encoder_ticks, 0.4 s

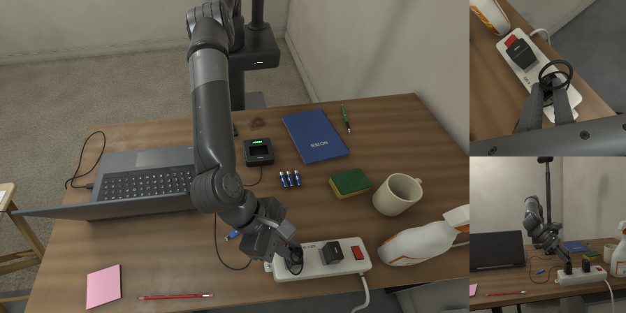R joints 9 73 13 34 32 59 -83, 926 66 110, 33 61 -72, 89 -46 1, 15. Camera 1048 -45 632, -59 2 -81, 10 99 -4
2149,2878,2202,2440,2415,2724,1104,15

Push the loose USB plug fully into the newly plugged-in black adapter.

2139,2894,2188,2421,2401,2730,1121,0
